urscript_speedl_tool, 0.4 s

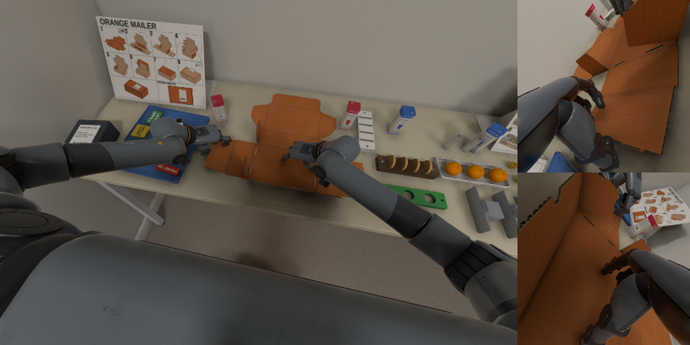R 141 654 418, 9 96 25, -88 -4 48, 67, tips 17 -12 122, 28 99 125, 6 44 75, -13 40 67. L -159 653 484, 3 97 22, -86 14 -48, 28, tips 17 -16 108, 27 -76 109, 6 -44 75, -13 -40 67. Base. Camera 672, 0 87 50, 100 0 0

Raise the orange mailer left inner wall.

speedl(in_tool([0.000, 0.000, 0.000, 0.00, 0.00, 0.00]), a=5) # right
rq_move(118) # right
set_thumb([0.000, 0.000, 0.000]) # right
set_index([0.000, 0.000, 0.000]) # right
set_middle([0.000, 0.000, 0.000]) # right
set_ring([0.000, 0.000, 0.000]) # right
speedl(in_tool([0.009, -0.036, -0.079, -0.01, 0.03, 0.03]), a=5) # left
rq_move(186) # left
set_thumb([0.000, 0.000, 0.000]) # left
set_index([0.000, 0.000, 0.000]) # left
set_middle([0.000, 0.000, 0.000]) # left
set_ring([0.000, 0.000, 0.000]) # left
set_base([0.000, 0.000, 0.000])
